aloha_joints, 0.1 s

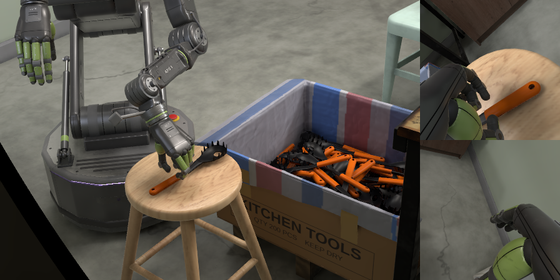R joints 107 26 -102 99 -112 73 -102, 545 -58 768, 0 -1 -100, 100 0 0, 96, tips 15 -12 123, 21 106 124, 4 106 125, -13 107 122, -28 104 102. L joints 34 10 -34 69 -9 -79 69, 585 192 466, 0 0 -100, -76 -64 0, 13, tips 17 -27 107, 17 -66 108, 6 -44 74, -10 -40 66, -21 -39 60. Torso joints 156. Camera 1905 240 1379, -85 3 -53, 8 99 -7
[0.590, 0.168, -0.591, 1.201, -0.162, -1.384, 1.210, 0.14, 0.017, -0.027, 0.107, 0.017, -0.066, 0.108, 0.006, -0.044, 0.074, -0.010, -0.040, 0.066, -0.021, -0.039, 0.060, 1.862, 0.451, -1.783, 1.720, -1.956, 1.276, -1.783, 1.00, 0.015, -0.012, 0.123, 0.021, 0.106, 0.124, 0.004, 0.106, 0.125, -0.013, 0.107, 0.122, -0.028, 0.104, 0.102, 0.156]

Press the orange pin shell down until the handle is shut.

[0.587, 0.168, -0.592, 1.203, -0.163, -1.382, 1.212, 0.10, 0.018, -0.029, 0.107, 0.018, -0.061, 0.108, 0.007, -0.043, 0.074, -0.010, -0.040, 0.066, -0.021, -0.039, 0.060, 1.862, 0.451, -1.783, 1.720, -1.956, 1.276, -1.783, 1.00, 0.015, -0.012, 0.123, 0.021, 0.106, 0.124, 0.004, 0.106, 0.125, -0.013, 0.107, 0.122, -0.028, 0.104, 0.102, 0.156]
